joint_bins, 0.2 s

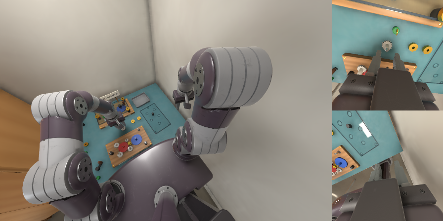R joints 29 -13 14 135 0 43 -12, 249 -297 245, 0 -1 -100, -30 -95 1, 36. L joints -20 30 30 93 1 27 19, 425 56 68, -1 -1 -100, -1 -100 1, 34. Torso joints 705. Base. Camera 0 -37 766, 44 -28 -85, -54 -84 0

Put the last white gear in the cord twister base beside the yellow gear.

128 128 128 128 128 128 128 96 129 130 127 125 127 129 129 92 128 128 128 128
